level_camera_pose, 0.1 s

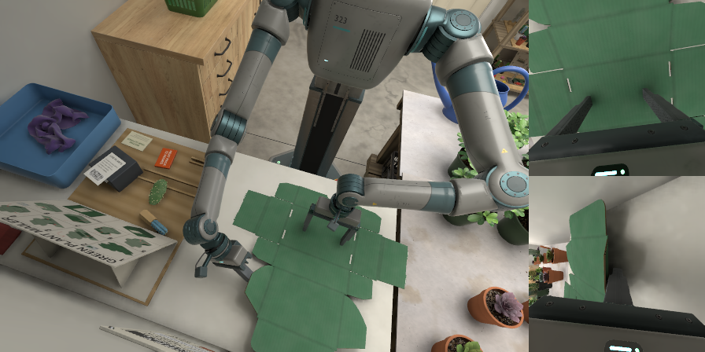R 27 845 142, 60 69 -40, -65 71 25, 0. L 250 859 309, -4 99 -11, -93 0 36, 120. Base. Camera 875, 5 85 53, 100 -5 0
R507711285560569460435571525000 L562715327496599489407500536120 B500500500

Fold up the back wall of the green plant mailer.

R506712285559570460434571525000 L562717328495599489407500536120
